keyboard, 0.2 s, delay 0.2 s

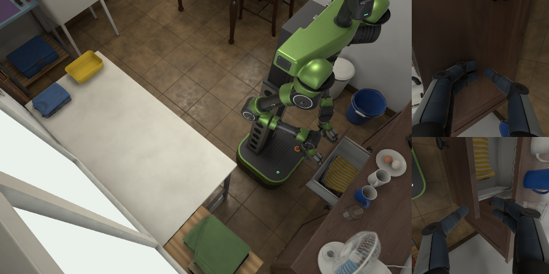R 580 1551 552, 51 79 -35, 59 -62 -52, 44, tips 0 -31 146, 12 30 147, -12 30 147. L 780 1707 754, 51 56 -65, -37 83 42, 10, tips 0 15 145, 12 -14 147, -12 -10 145. Base. Camera 1827, -3 91 42, 100 3 0

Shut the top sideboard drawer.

L> d17 s15 z8 index 0 1 -1 middle 0 -2 1
